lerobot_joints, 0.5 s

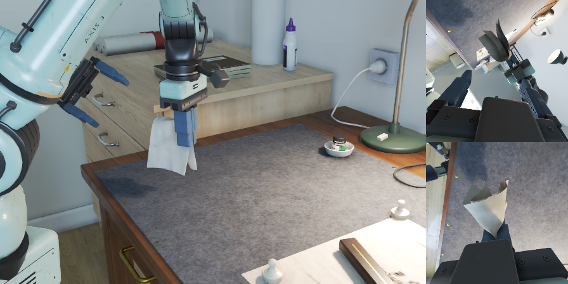R joints 64 15 60 113 -40 55 -63, 307 -305 117, 0 0 -100, 98 -21 0, 7. L joints 6 42 30 99 40 51 14, 321 -133 181, -28 -91 -32, 60 -43 68, 94. Torso joints 280. Camera -534 -608 464, 89 26 -37, 27 -96 -3
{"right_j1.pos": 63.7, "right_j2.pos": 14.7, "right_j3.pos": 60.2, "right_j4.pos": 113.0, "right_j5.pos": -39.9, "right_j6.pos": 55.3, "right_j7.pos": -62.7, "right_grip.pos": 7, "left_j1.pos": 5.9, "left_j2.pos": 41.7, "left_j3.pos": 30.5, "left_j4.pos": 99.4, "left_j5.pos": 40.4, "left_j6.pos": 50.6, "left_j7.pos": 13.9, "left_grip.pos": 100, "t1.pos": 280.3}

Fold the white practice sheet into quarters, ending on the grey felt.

{"right_j1.pos": 63.8, "right_j2.pos": 14.7, "right_j3.pos": 60.2, "right_j4.pos": 113.0, "right_j5.pos": -39.8, "right_j6.pos": 55.3, "right_j7.pos": -62.7, "right_grip.pos": 5, "left_j1.pos": 3.7, "left_j2.pos": 52.1, "left_j3.pos": 29.6, "left_j4.pos": 99.6, "left_j5.pos": 58.7, "left_j6.pos": 47.1, "left_j7.pos": 37.7, "left_grip.pos": 100, "t1.pos": 280.3}
